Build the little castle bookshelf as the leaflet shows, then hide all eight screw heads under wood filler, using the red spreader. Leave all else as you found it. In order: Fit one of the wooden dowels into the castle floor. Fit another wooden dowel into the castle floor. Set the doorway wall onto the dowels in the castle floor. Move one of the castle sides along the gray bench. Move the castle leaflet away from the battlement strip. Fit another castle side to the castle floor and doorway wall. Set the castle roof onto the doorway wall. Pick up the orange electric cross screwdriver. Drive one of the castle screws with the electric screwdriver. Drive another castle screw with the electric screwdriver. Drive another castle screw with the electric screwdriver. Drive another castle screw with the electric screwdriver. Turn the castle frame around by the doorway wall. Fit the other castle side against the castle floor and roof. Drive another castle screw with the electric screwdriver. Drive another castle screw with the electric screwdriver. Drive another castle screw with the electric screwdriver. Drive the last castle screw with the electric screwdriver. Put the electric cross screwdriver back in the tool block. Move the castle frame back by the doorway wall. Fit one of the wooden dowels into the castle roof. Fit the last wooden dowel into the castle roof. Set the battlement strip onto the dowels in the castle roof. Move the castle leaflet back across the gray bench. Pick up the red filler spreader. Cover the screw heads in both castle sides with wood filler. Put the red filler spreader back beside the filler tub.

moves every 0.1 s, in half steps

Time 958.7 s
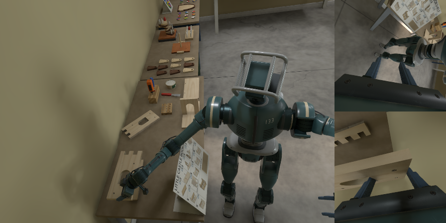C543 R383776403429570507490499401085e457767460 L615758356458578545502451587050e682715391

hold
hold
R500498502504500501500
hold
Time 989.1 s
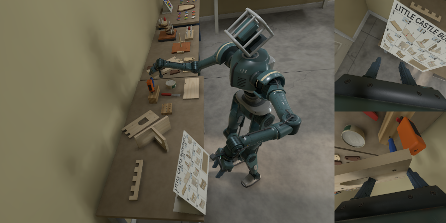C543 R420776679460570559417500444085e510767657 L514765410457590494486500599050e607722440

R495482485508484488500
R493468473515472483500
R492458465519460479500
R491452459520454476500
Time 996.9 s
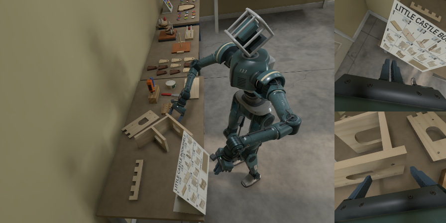C543 R453822572443571458440499580107e512765662 L514765410457590494486500599002e607722440

R532464523
R525468518
R514480512
hold
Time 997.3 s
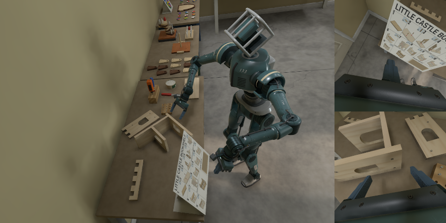C543 R458816576443571458441499580107e514761668 L514765410457590494486500599000e607722440

hold
hold
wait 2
L498498500
hold
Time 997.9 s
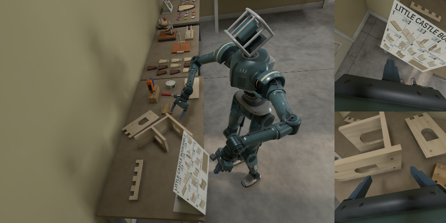C543 R458816576443571458440499580107e514761668 L514765410457590494486500599000e607722440

hold
hold
B500499498
B500495490
L500500502 B500490480
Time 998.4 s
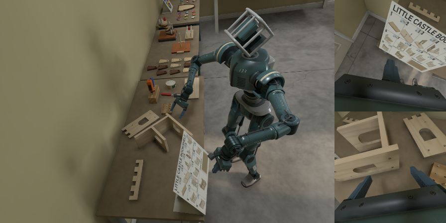C543 R458816580442571460442499581107e515761670 L510765413457590495488500599000e605721441

B501484469
B501479459
B501475450
B500471443
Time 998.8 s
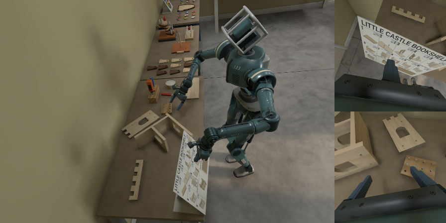C543 R456816607437571467453499588107e523761687 L486765435456590501501500600000e586722449

B500468437
B500466432
B500465429
B499463426
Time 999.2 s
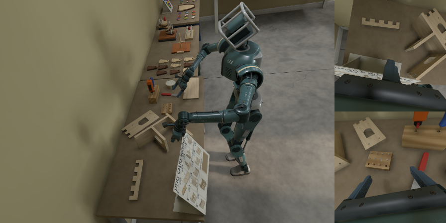C543 R460816650432571481472499596107e541761713 L455765475458590509521500598000e557722467

B499462426
B500463427
B500465431
B500468436
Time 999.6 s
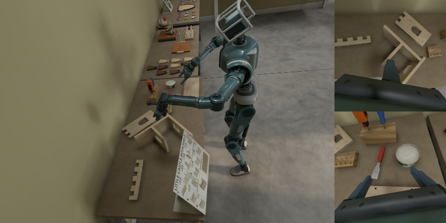C543 R474816693430571495493499600107e568761738 L432765523461590518542500591000e529721494

B500471441
B500475448
B500479457
B500483467
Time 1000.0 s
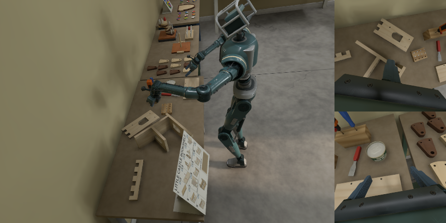C543 R489816720430571506508500600107e590761751 L422765558463590523554500584000e513721517

B501488478
B501494488
hold
hold
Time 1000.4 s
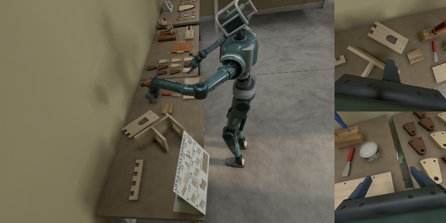C543 R493816725430571508511499599107e596761755 L421765566464590525557500582000e509721524

hold
hold
hold
hold
hold
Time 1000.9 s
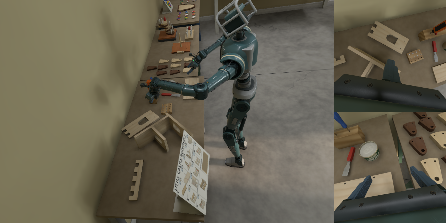C543 R493816725430571508511499599107e596761755 L421765565464590525557500582000e510722524

R500500502496508499460 L508508509500500498500
R499502504491518497460 L518516523501498496500
R499504504487530494460 L533532541501496494500
R499504508483542493460 L546544557502496489500
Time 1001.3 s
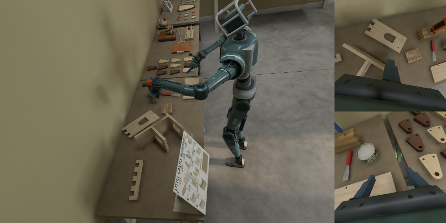C543 R493816726433573512523505597083e594763753 L425769570466591525556498583000e510722523

R500504510479548493460 L554552568504496487500
R500506510476550492460 L557556573504496487500
R499506508476548492460 L559558573502496487500
R499504506478548492460e486510492 L559556573502496487500e486504515
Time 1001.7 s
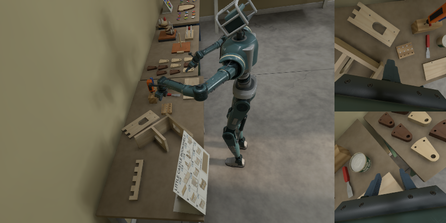C543 R492817728443580522556518581047e590767750 L436780586474593526553491585000e509725524

R501504506478550492460e472518480 L559554573504496487500
R499504506478550492463 L559554573504494487500
R501506506478550492500 L559556573504494485500
R499504506478550492500 L557556573504496485500
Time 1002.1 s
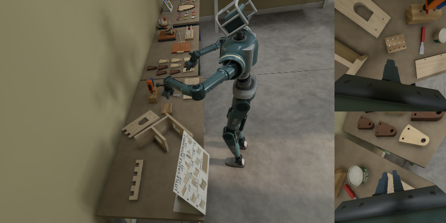C543 R492818729458587526582525551011e584771746 L449792602482595527548484586000e505727529

R501504504478548492500 L557556573504496487500
R501504504478548492500 L559556573502496487500e474514537
R501504504476548492500 L559554573502496487500e473518543
R498504502476548492500 L559552573504496487500e474522547
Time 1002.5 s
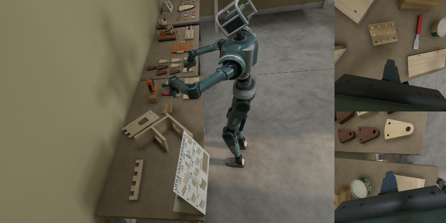C543 R493819730473593524596525514000e578773741 L461804618491595529544478587000e499731538

R498502502478550492500 L559554573504494487500e476526549
R500504502478550492500 L559556571502494487500e477532555
R500504502479550493500 L556552570502496487500e479532556
R500504502478548492500 L552548564504496487500e483528554
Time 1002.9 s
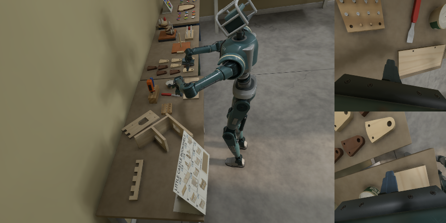C543 R492820731485598515595518474000e573775737 L474816633499595530538473588000e494737549

R498502500476548492500 L539536548e489524542
R498502500476550492500 L523522531501498496500
R498502500478550492500 L511508514
R498502498478550492500
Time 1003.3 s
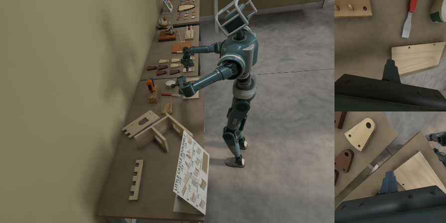C543 R492821731495600501579505439000e569775734 L480822641502595531535470589000e492741556

R496502499479548493500
R496502501479548493500
R496502501478550492500
R496502499478548492500 L500500500
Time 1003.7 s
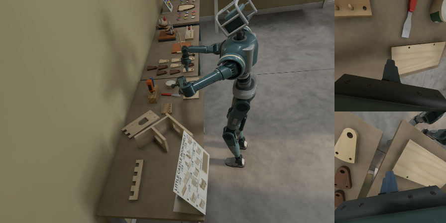C543 R491821731498599486552489415000e566776731 L480821641502595532535470589000e492741556

R494500499479548493500
R494500501479546493500
R496500501483536495500
R498500500489522496500
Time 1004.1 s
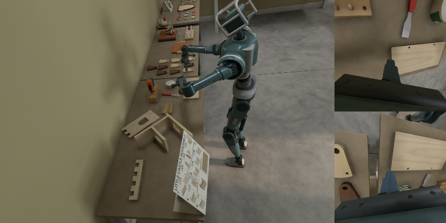C543 R490821731496596471521473406000e565776730 L480822641502595532535470589000e492741556

R498500500496510499500
hold
R500500500500500500500
hold
R500504500 L500504500
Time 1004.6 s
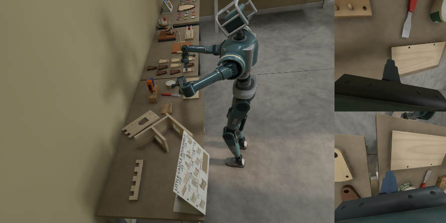C543 R490821731495595470517471406000e565776729 L480822641502595532535470589000e492741556

R500522498 L500522502
R502544498 L501544504
R502568498 L499566506
R499578496 L499578508
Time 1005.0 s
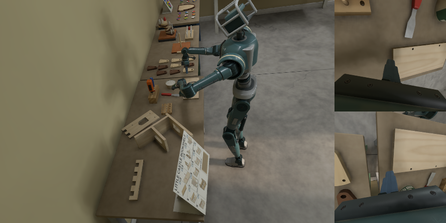C543 R490830730495595470517471406000e565778728 L480830642502595531535470589000e492746558

R501570492 L502570510
R500550488 L502550512e501524528
R497526482 L503526516
R497510480 L501510520
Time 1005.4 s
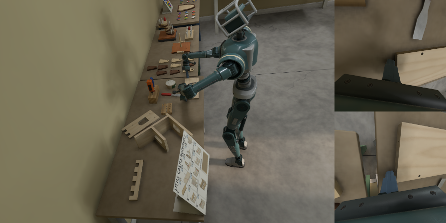C543 R490841728496595470517471406000e564780724 L480841644502595531535470589000e493752564

R498500486 L500500514
R501496492 L501494508
R501484492498500500500 L501482506
R501468492 L503468506
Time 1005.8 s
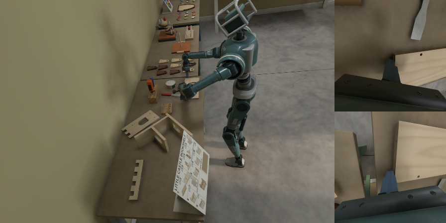C543 R490840727495595471516472405000e565781724 L480841645502595530535471589000e493752565

R501456494 L503454508
R503448493 L505446507
R507442493 L509442507
R513442492 L515440504
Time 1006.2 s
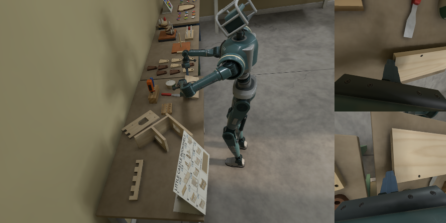C543 R491830727495595471516472405000e567780727 L481831645502595530535471589000e492747562

R521442490 L523440504e495468485
R531446491 L533444503e497468482
R543452489 L545450501e499476484
R553458487e549506526 L555458501e501482484
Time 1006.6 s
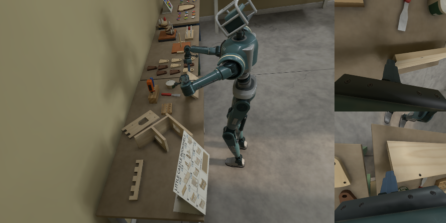C543 R497820726495595471516472405000e573781730 L488820645502595530535471589000e491741558

R560470486e559498539 L561468500
R564478485e565488546 L566476497
R560488486e560484543 L562486497
R551492487e550484534 L553490499
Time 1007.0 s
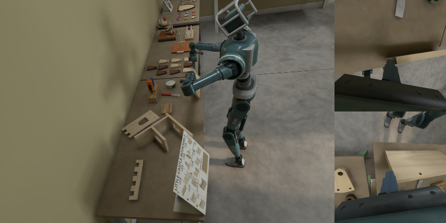C543 R510815724495595471516472405000e586780739 L500815643502595531535471589000e492739556

R543498491e542490521 L544496499
R535502494 L536500496
R523504506 L522504486
R511504514 L509504480
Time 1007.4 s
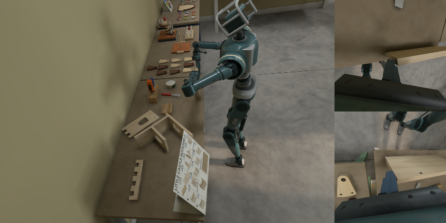C543 R517814724495595470517471406000e593778742 L507814642502595531535470589000e492740554

R503500520 L499500480
R503498516 L497498484
hold
L500500498
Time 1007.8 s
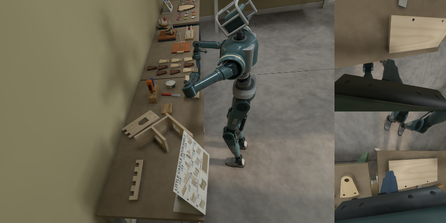C543 R518814727495595469517470406000e594777743 L507814639502595532535470589000e493740551

hold
R500500500
hold
hold
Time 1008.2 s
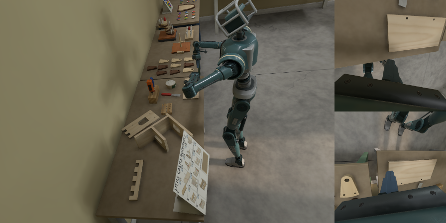C543 R518814727495595469517470406000e594777743 L507814639503595531535470589000e493740551

R488508502 L488508500
R472518503 L474520502
R450536504 L450536506
R430550508 L431550510
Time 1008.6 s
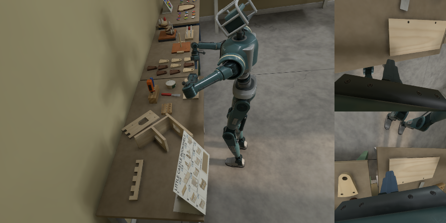C543 R512818728495595469517470406000e588778741 L501819639503595531535470589000e493741552

R417558510 L419558512
R415560510 L417560510
R422562507 L423562511e496522533
R436562505 L439560510e496522535
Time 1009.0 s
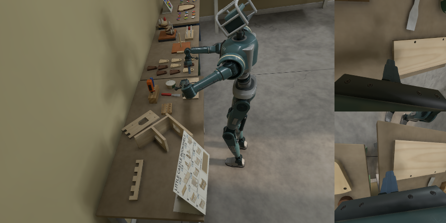C543 R495831730496595469516470406000e571777733 L484832641503595531535470589000e492746558

R461556498 L463554510
R484548491 L488546512
R495532485 L501530518
R497514480 L503514520500500500500
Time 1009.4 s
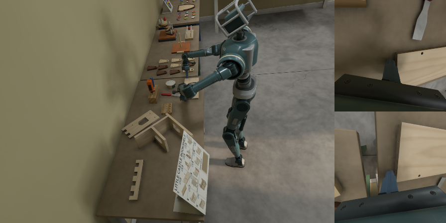C543 R489841728496595469516470406000e564777728 L480841644503595531535470589000e493751564

R497502484 L501502516
R499496492 L501494508
R501486492 L501484506
R501474494 L501472506
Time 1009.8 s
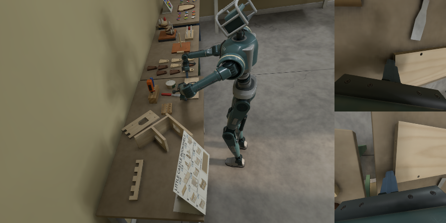C543 R489840727495595470516471406000e565778728 L480841645503595531535470589000e492751565

R501460494 L503458506
R501452494 L505450507
R505446493 L509444507
R511442492 L513440506e494466487
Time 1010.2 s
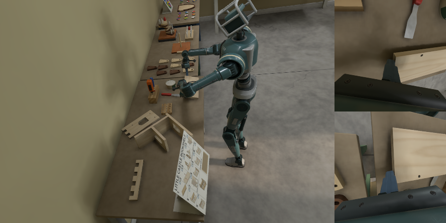C543 R490831727495595471516472405000e567777731 L481832645503595530535471589000e492747562

R519442491 L521440505
R527446489 L529444503
R539454489 L541450501
R549460488 L551458500
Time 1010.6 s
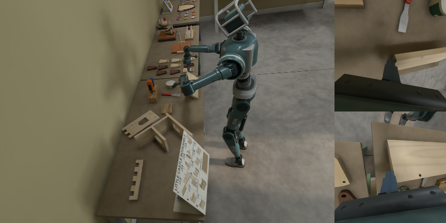C543 R496821726495595471516472405000e573777735 L486821645503595530535471589000e491741559

R558468486 L561466500
R562476485 L567474499
R558484486 L563482499e501496494
R553490487 L555488499e500496498
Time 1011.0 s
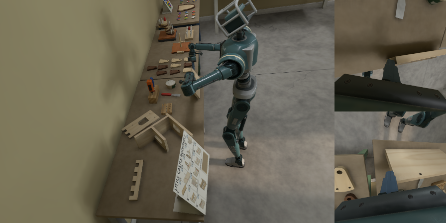C543 R508815724495595471516472405000e584778739 L499816644503595531535470589000e491739556

R545494488 L547492500
R539498489 L541496501
R525502490 L527502502
R511506492
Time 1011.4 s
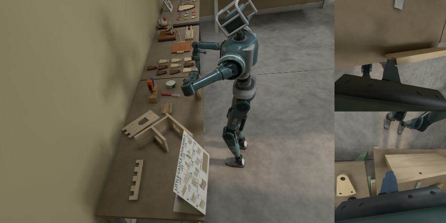C543 R516814723494595470516472406000e591779741 L506814643502595531535470589000e491739556

L505506505
hold
hold
R505508493498498500500 L507504505502500502500
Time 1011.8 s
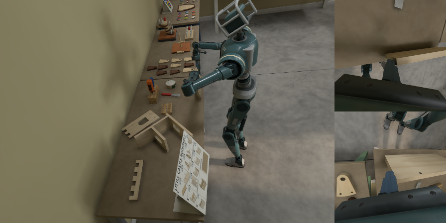C543 R516814723494595470516471406000e592779741 L506814643502595531535470589000e491739556

R509508492499498504500 L511504504501500504500
R513506492499498508500 L515504504501502508500
R515506491500498512500 L517504503502502512500
R517508491500498514500 L519506503502502514500
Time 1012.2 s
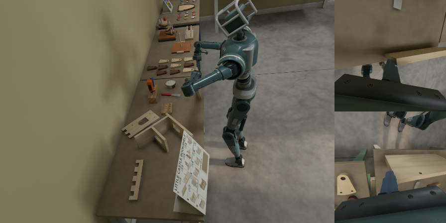C543 R518814723488595471519473405000e597779742 L508814643496595532537472589000e492740556

R517508491500498514500 L519506503502500514500
R517508493500500512500 L519506503502500514500
R517508491500500512500 L519506503502502514500
R517508491500498514500 L519506503502502514500e499512516
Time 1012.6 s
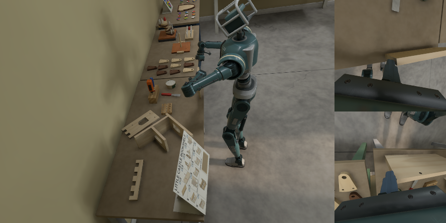C543 R521814723478593472521477405000e606779742 L512814642485593533540475588000e492743558

R515508491500498514500 L517506503502500512500
L511506504501500508500
hold
hold
